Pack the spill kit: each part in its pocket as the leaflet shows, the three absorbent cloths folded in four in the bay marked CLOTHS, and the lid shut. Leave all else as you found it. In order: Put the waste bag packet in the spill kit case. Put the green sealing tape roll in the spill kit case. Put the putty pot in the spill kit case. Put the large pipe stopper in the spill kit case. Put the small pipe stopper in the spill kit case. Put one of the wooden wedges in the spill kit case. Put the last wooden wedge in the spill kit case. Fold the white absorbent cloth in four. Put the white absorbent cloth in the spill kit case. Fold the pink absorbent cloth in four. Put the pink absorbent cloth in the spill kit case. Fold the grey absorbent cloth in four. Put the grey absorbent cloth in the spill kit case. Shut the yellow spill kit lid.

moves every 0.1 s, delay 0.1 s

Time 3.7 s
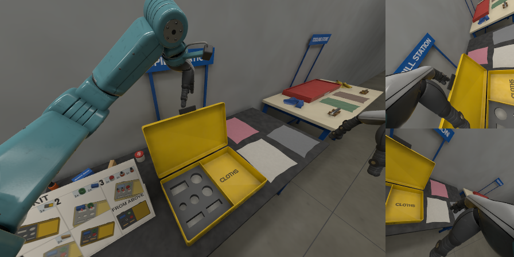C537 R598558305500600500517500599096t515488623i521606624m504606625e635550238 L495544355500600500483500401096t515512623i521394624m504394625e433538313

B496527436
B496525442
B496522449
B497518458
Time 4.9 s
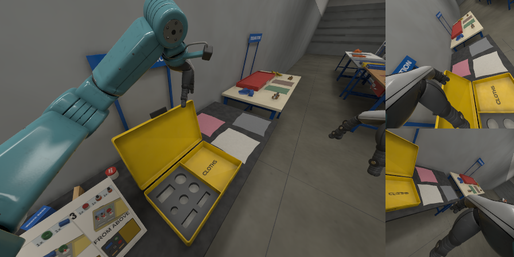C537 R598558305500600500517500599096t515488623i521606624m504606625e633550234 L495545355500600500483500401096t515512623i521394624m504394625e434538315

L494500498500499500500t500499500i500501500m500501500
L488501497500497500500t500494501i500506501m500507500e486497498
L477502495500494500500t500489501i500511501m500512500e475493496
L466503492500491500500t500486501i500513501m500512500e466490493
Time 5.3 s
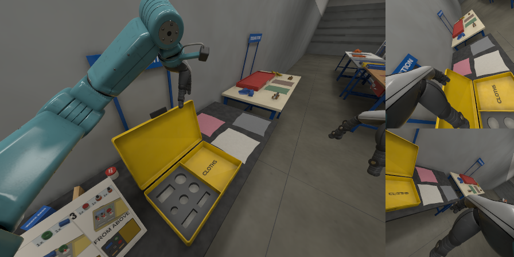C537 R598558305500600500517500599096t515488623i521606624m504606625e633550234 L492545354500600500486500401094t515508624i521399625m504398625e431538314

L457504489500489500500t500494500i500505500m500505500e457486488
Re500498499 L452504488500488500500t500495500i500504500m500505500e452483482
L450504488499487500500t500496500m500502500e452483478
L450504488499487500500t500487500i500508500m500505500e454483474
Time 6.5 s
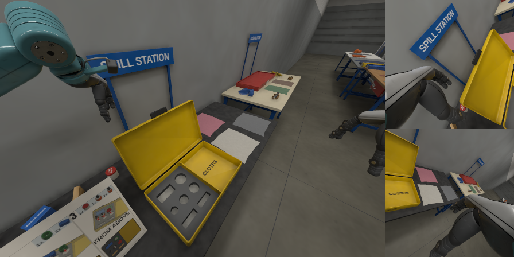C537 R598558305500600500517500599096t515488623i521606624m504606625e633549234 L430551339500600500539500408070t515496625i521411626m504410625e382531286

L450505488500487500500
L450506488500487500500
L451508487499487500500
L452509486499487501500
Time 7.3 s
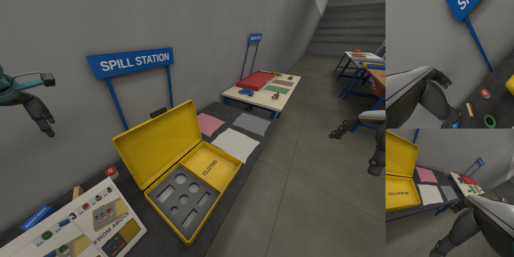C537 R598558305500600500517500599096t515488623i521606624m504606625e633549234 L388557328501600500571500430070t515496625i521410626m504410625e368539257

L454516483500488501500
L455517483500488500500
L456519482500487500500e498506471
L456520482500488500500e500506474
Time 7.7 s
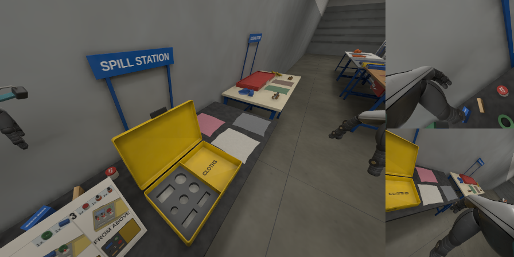C537 R598558305500600500517500599096t515488623i521606624m504606625e633549234 L368564320500600500583500444070t515496625i521410626m504410625e365541243

L457521482500488501500e500507475
L457522481500488501500e502503478
L458522481500488500500e502501479
L458523481500488500500e502501482
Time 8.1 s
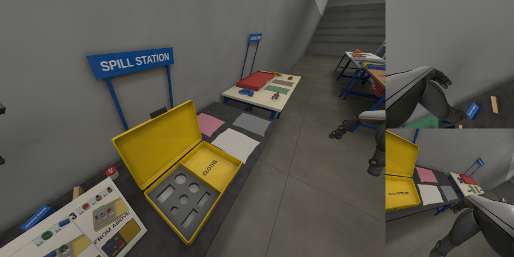C537 R598558305500600500517500599096t515488623i521606624m504606625e633549234 L350574312500600500591500459070t515496625i521410626m504410625e366543232

L461527483501489501500e502503485
L465532484501490501500
L472539487500492500500
L479543491500494500500
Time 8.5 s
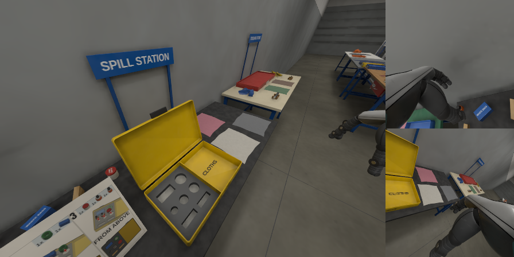C537 R598558305500600500517500599096t515488623i521606624m504606625e633549234 L334586305500600500597500474070t515496625i521410626m504410625e367544226

L487539494500496501500
L493532497
L498522499
L500514500
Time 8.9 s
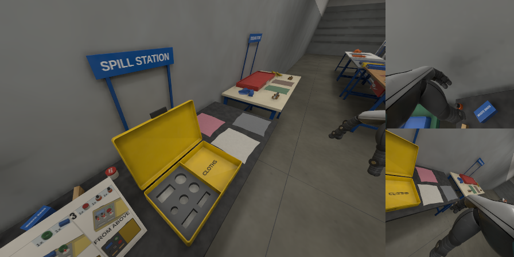C537 R598558305500600500517500599096t515488623i521606624m504606625e633549234 L329602303500600500598500479070t515496625i521410626m504410625e367544226

hold
hold
L500500500
Le500503499
hold
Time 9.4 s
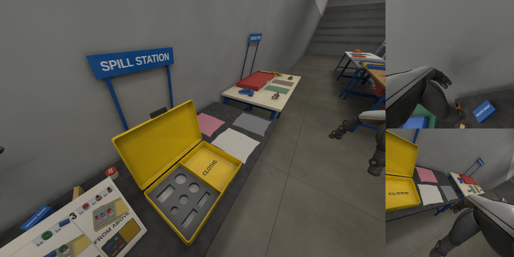C537 R598558305500600500517500599096t515488623i521606624m504606625e633549234 L329604303500600500598500479070t515496625i521410626m504410625e367544226

hold
L500503500
L500508500
L500516500
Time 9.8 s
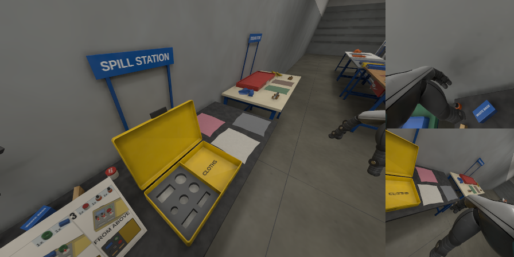C537 R598558305500600500517500599096t515488623i521606624m504606625e633549234 L329605303500600500598500479070t515496625i521410626m504410625e367545226

L500524501
L500530501500499499500
L500533501
Re500500500 L500534500e499505511
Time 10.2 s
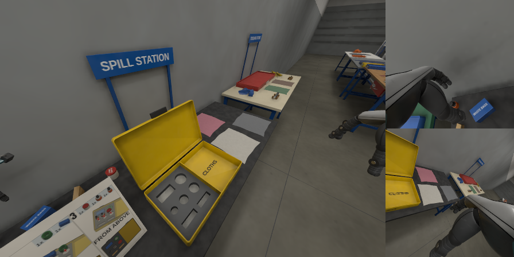C537 R598558305500600500517500599096t515488623i521606624m504606625e633549234 L329614303500600500598500479070t515496625i521410626m504410625e366546228

L500535500e499504513
L500535501e500504514
L500534500e499502518
L500534501e499498524
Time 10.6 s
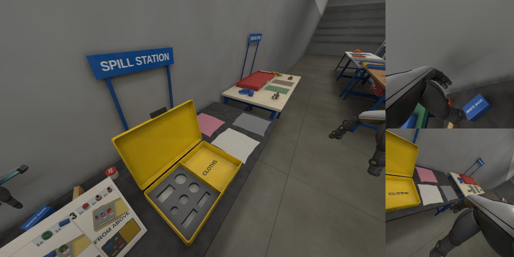C537 R598558305500600500517500599096t515488623i521606624m504606625e633550234 L329630303501600500598499480070t515496625i521410626m504410625e366547234

L500534500e500497528
L500529500e501497526
L500522500e501499524
L500515500
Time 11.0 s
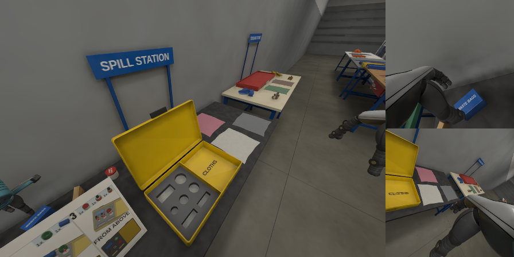C537 R598558305500600500517500599096t515488623i521606624m504606625e633549234 L329643303501600500598499480070t515496625i521410626m504410625e366546245

L500509500
L500504500
hold
hold
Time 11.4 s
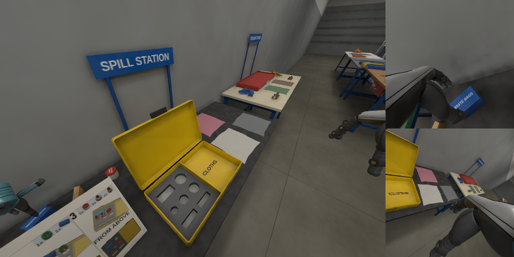C537 R598558305500600500517500599096t515488623i521606624m504606625e633550234 L329648303501600500598499480070t515496625i521410626m504410625e366547250

L500503500
L500506500
L500512500
L499518500500499501500
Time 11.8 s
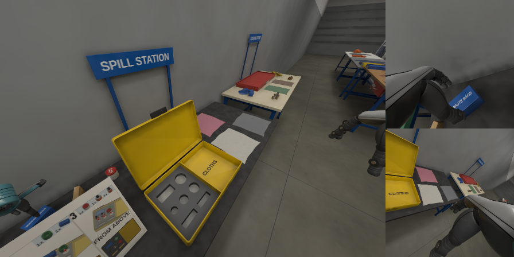C537 R598558305500600500517500599096t515488623i521606624m504606625e633550234 L329650304501600500598499480070t515496625i521410626m504410625e366547251

L500524500
L500526500e508514523
L500523500e507515515
L500519499e505515509
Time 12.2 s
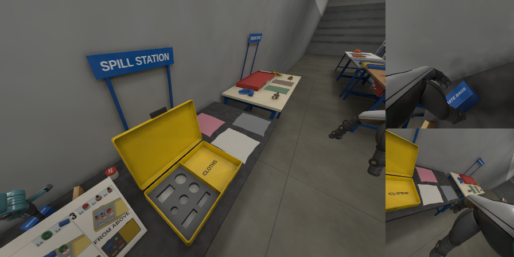C537 R598558305500600500517500599096t515488623i521606624m504606625e633549234 L329660303500600500598500480070t515496625i521410626m504410625e369551261

L500512499
L500507501
L500503501
hold
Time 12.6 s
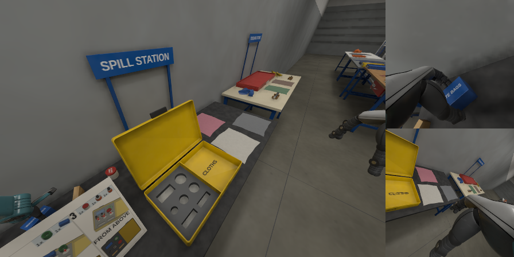C537 R598558305500600500517500599096t515488623i521606624m504606625e633549234 L329665304500600500598500481070t515496625i521410626m504410625e370555264

hold
Lt500498500i500502500m500503500
Lt500496500i500504500m500505500
Lt500496500i500504500m500505500
Lt500496500i500504500m500505500
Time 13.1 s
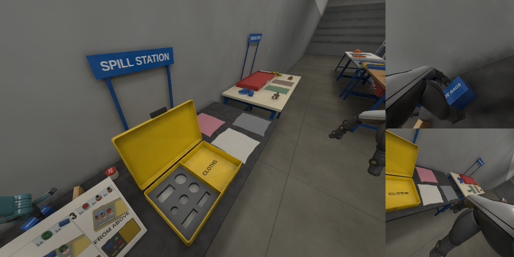C537 R598558305500600500517500599096t515488623i521606624m504606625e633549234 L329665303500600500598500481065t515493625i521413626m504414625e371556264

Lt500496500i500504500m500505500
Lt500496500i500504500m500505500
Lt500496500i500505500m500505500
Lt500496500i500505500m500505500
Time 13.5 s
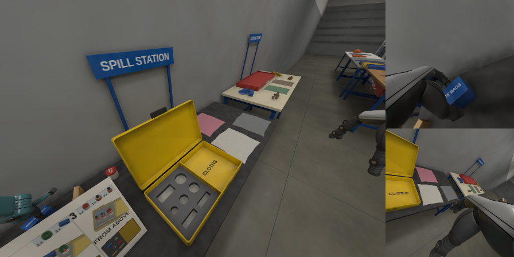C537 R598558305500600500517500599096t515488623i521606624m504606625e633549234 L329665303500600500598500481055t516489625i521418626m504420625e371556264

Lt500496500i500505500m500505500
Lt500496500i500505500m500505500
Lt500496500i500505500m500505500
Lt500496500i500506500m500505500
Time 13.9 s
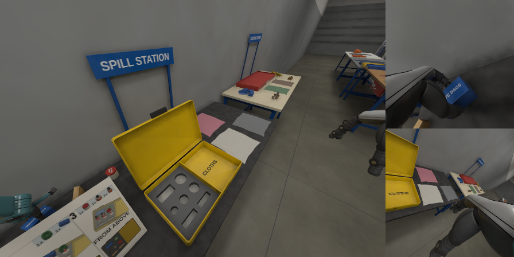C537 R598558305500600500517500599096t515488623i521606624m504606625e633549234 L329665303500600500598500481044t516484625i521425626m504426625e371556264

Lt499500500i500506500m500501500
Lt500499500i500501500m500501500
Lt500492499i500503499m500503499
Lt501485497i500507498m500504498
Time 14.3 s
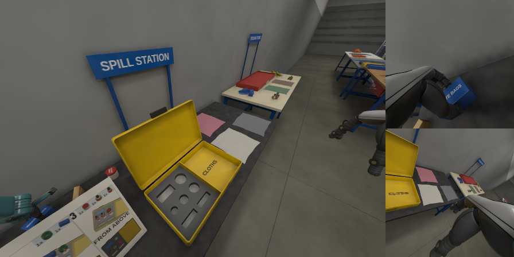C537 R598558305500600500517500599096t515488623i521606624m504606625e633549234 L329665303500600500598500481040t515483625i521428625m504428626e371556264

Lt501482497i500510498m500506498
Lt501484497
Lt501484497i499511497m500507498
hold
Li500510498
L500499500
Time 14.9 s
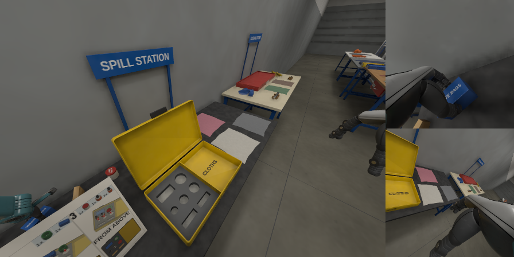C537 R598558305500600500517500599096t515488623i521606624m504606625e633549234 L329665303500600500598500481038t516482624i521429625m504429625e371556264

L500495500
L500488500
L501477500
L503466501
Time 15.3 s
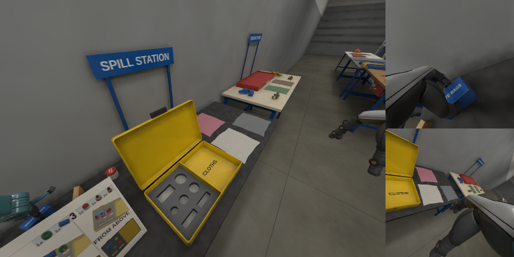C537 R598558305500600500517500599096t515488623i521606624m504606625e634549234 L329661304500600500598500481038t516482624i521429625m504428625e370554262

L506457504500501499500
L510454507500502499500
L514454509
L518455511500502500500
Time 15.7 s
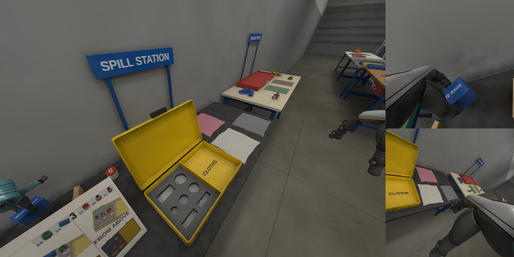C537 R598558305500600500517500599096t515488623i521606624m504606625e633549234 L332643306500600500598500479038t516482624i521429625m504428625e366545251

L521456513500502500500
L522457515500502499500
L523458515500502499500
L523458515499503500500
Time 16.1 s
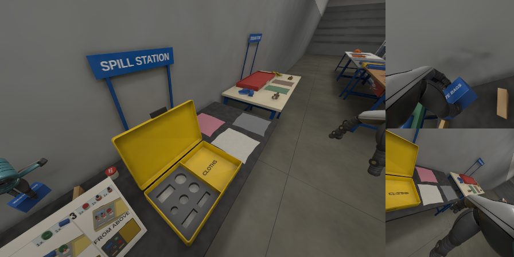C537 R598558305500600500517500599096t515488623i521606624m504606625e633550234 L341624311500600500597500476038t516482624i521429625m504428625e365539242

L523458515499503500500
L524458515500503500500
L526460514500504500500
L527461513500506499500e500503503
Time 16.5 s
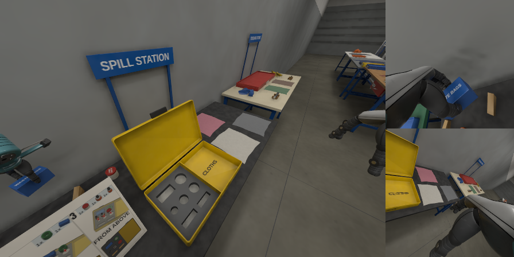C537 R598558305500600500517500599096t515488623i521606624m504606625e633550234 L351606318500600500596500472038t516482624i521429625m504428625e366538240

L530463513500508499500e500505505
L533464512500510500500
L537467511500513500500
L539470510500515500500
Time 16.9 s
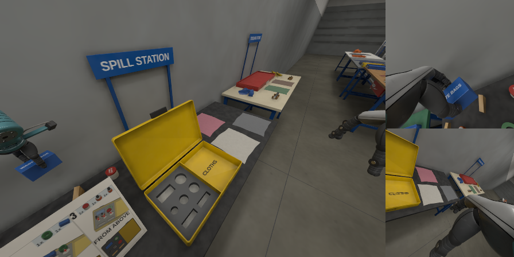C537 R598558305500600500517500599096t515488623i521606624m504606625e634550234 L365590323500600500591500460038t516482624i521429625m504428625e366539242

L539474508499516500500
L539478507499517499500
L539480506500517499500
L538481506500517500500
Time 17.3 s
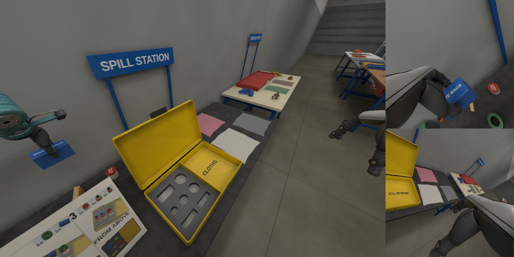C537 R598558305500600500517500599096t515488623i521606624m504606625e633550234 L381580326500600500579500439038t516482624i521429625m504428625e366539246

L538481506500517500500
L538481506500517500500
L539481506500518499500
L539481505500518499500
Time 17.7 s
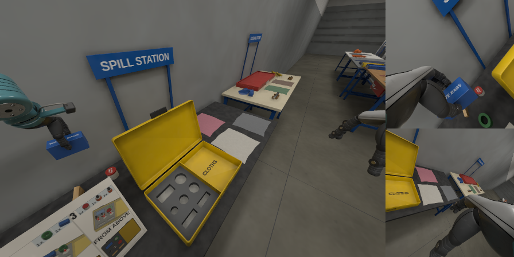C537 R598558305500600500517500599096t515488623i521606624m504606625e633550234 L398571329500600500561500421038t516482624i521429625m504428625e367540253

L539482506500517500500
L541484506500517500500
L544489506500516499500
L547496507500514499500
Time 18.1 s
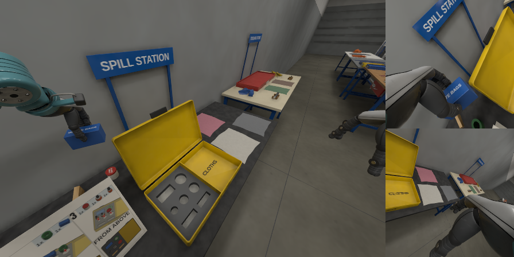C537 R598558305500600500517500599096t515488623i521606624m504606625e633550234 L415564331500600500539500408038t516482624i521429625m504428625e369540264

L547507507500510500500e516499536
L546517506500506500500
L542526505500501500500
L537533504500498500500
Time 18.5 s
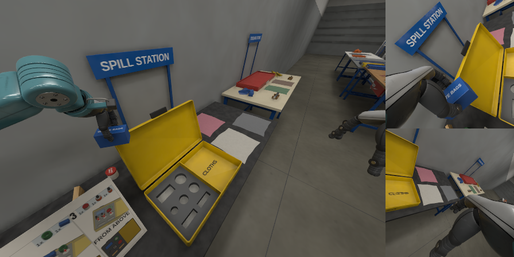C537 R598558305500600500517500599096t515488623i521606624m504606625e633550234 L435568334500600500527500404038t516482624i521429625m504428625e376540278

L534537504500495499500
L532538504500494499500
L531539504500494500500
L530539503500493500500
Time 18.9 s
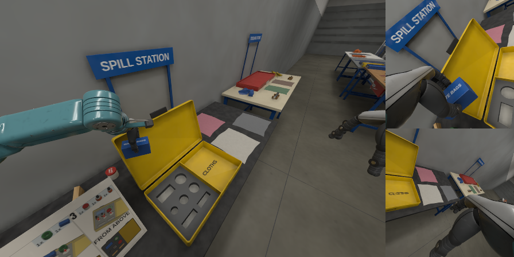C537 R598558305500600500517500599096t515488623i521606624m504606625e633550234 L449584335500600500534500406038t516482624i521429625m504428625e386547292

L529541502500492500500
L526542501501491500500e529522518
L521545500501490500500e527523513
L516546499500489500500e524525508
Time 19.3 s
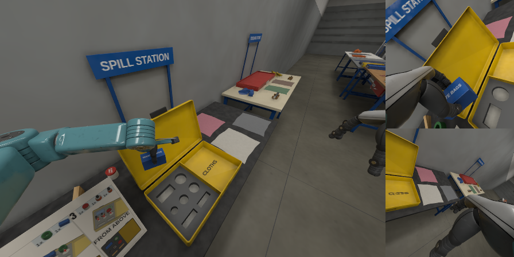C537 R598558305500600500517500599096t515488623i521606624m504606625e633549234 L461602336500600500545500411038t516482624i521429625m504428625e399556301

L511548496500487500500e521527504
L506549494500485500500e519528500
L502550493500484500500e516528497
L499549493501485500500
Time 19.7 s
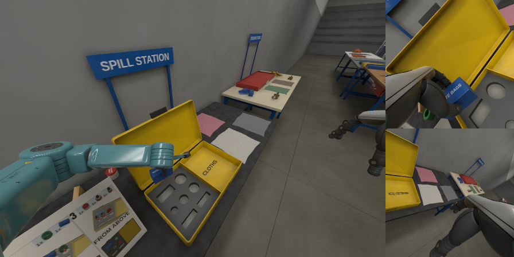C537 R598558305500600500517500599096t515488623i521606624m504606625e633550234 L465623335500600499562500422038t516482624i521429625m504428625e409568303

L499549494501487500500
L499548495500490499500
L499542497500494499500
L499533498500497500500e508512496
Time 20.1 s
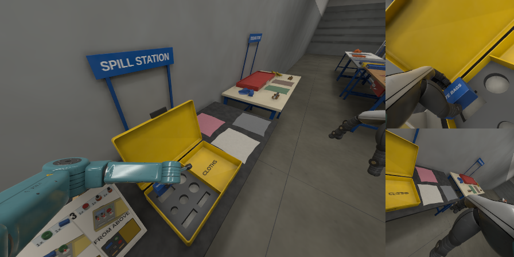C537 R598558305500600500517500599096t515488623i521606624m504606625e633549234 L465644332500600499575499434038t516482624i521429625m504428625e414579300

L500521499
L500512500
L500505500
L500501500
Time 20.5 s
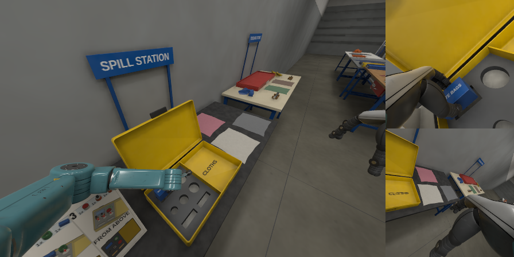C537 R598558305500600500517500599096t515488623i521606624m504606625e633549234 L465653332500600499576500435038t516482624i521429625m504428625e417583298

hold
hold
L501501501500499500500
L501503501
L501505501501500500500
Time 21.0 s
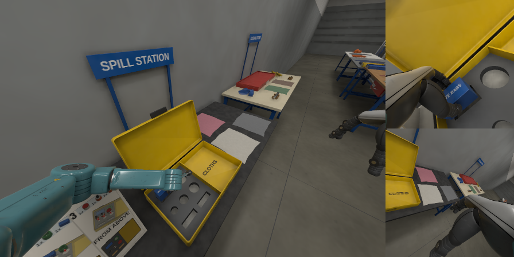C537 R598558305500600500517500599096t515488623i521606624m504606625e633549234 L465653332500600500577500436038t516482624i521429625m504428625e417583298

L500506501
L500506500t501483497i499511498m500506499
L500505500
L500505500
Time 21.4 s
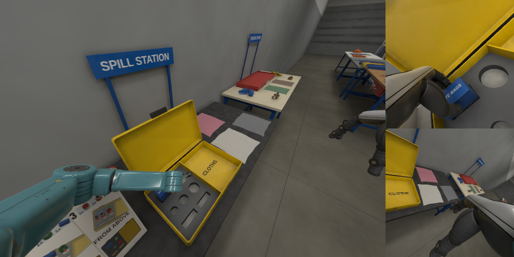C537 R598558305500600500517500599096t515488623i521606624m504606625e633550234 L465656332500600500577500436038t516482624i521429625m504428625e418585298

L500506500
L500506500
L500505500
L501505500
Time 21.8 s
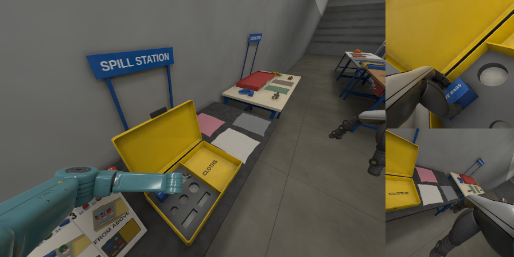C537 R598558305500600500517500599096t515488623i521606624m504606625e633550234 L465658332500600500577500436038t516482624i521429626m504429626e418586297

L501505499
L500506499
L499506500
L500506500
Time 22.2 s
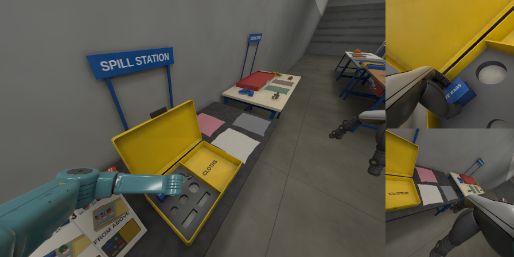C537 R598558305500600500517500599096t515488623i521606624m504606625e633549234 L465661332500600500577500436038t516482624i521429626m504429626e419587297

L500505500
L500504500
L500503500
L500500500
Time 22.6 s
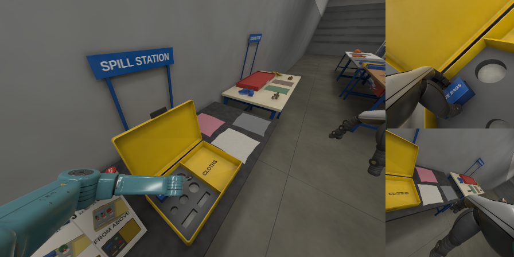C537 R598558305500600500517500599096t515488623i521606624m504606625e633550234 L465662333500600501577500436038t516482624i521429626m504429625e420587297

hold
hold
L500500500
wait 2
Lt500490498i500506498m500503499
Lt500498500i500501500m500501500
Lt500501500i500499500m500499500
Lt500501500i500499500m500498500
Lt500502500i500498500m500498500
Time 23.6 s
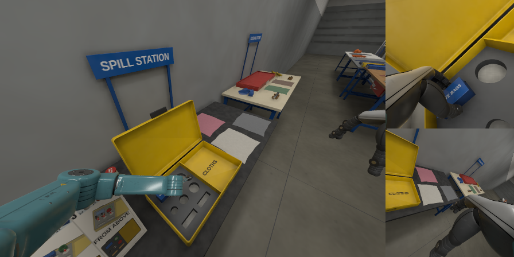C537 R598558305500600500517500599096t515488623i521606624m504606625e633549234 L465662332500600501577500436042t515484624i521427626m504427626e420587296

Lt500502500i500498500m500497500
Lt500507500i500491500m500492500
Lt500505500m500492500
Lt500502500
hold
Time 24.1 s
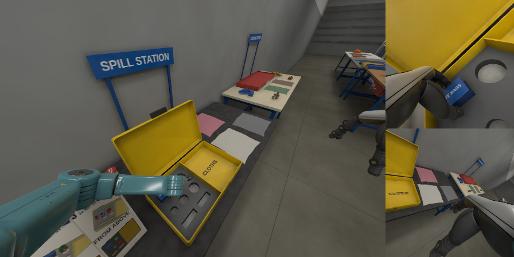C537 R598558305500600500517500599096t515488623i521606624m504606625e633550234 L465662332500600501577500436055t515489624i521420626m504420626e420587296

hold
hold
L500495500t500503500i500496500m500496500
L500488500t500509500i500490500m500491500
L499477501500501500500t500514500i500486500m500486500
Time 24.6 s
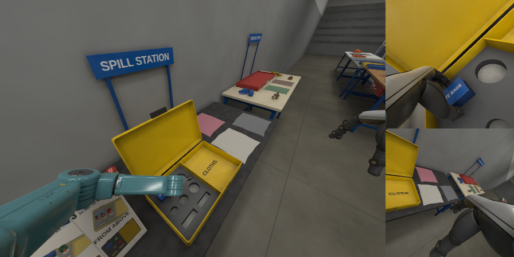C537 R598558305500600500517500599096t515488623i521606624m504606625e633549234 L465661332500600501577500436058t515490624i521417626m504417626e419587297

L498466501500502500500t500512500i500489500m500488500
L497457502499504500500
L495452503499507500500e483476508
L493451505500510501500e481472508
